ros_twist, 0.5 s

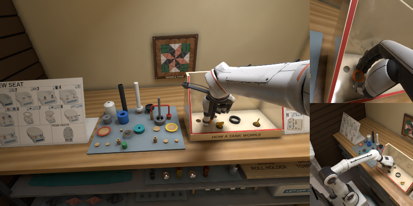R 538 -13 71, 2 7 -100, 86 -50 -2, 35, tips 21 38 176, 34 94 178, 9 94 177, -14 59 82, -31 58 75. Base. Camera -14 215 531, 84 1 -54, -2 -100 -5

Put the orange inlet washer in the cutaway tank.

twist: {linear: {x: 0.028, y: 0.026, z: -0.008}, angular: {x: 0.00, y: 0.00, z: 0.01}}
gripper: {position: 0.020}
thumb: {thumb_x: 0.000, thumb_y: 0.000, thumb_z: 0.000}
index: {index_x: 0.000, index_y: 0.000, index_z: 0.000}
middle: {middle_x: 0.000, middle_y: 0.000, middle_z: 0.000}
ring: {ring_x: 0.000, ring_y: 0.000, ring_z: 0.000}
little: {little_x: 0.000, little_y: 0.000, little_z: 0.000}
cmd_vel: {linear: {x: 0.000, y: 0.000}, angular: {z: 0.000}}
